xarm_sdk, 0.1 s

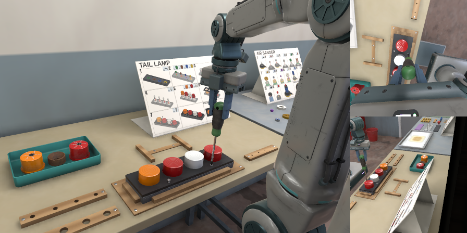R 370 -123 1072, 0 -1 -100, -96 -28 1, 31. Base. Camera -117 388 1351, 74 -55 -40, -57 -82 6
arm.set_servo_cartesian([370.1, -123.1, 1072.4, 179.5, -0.7, -73.9])
arm.set_gripper_position(240)
base.move(0.0, 0.0, 0.0)

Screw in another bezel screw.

arm.set_servo_cartesian([370.1, -123.2, 1066.4, 180.0, -0.5, -103.9])
arm.set_gripper_position(165)
base.move(0.1, 0.0, 0.0)
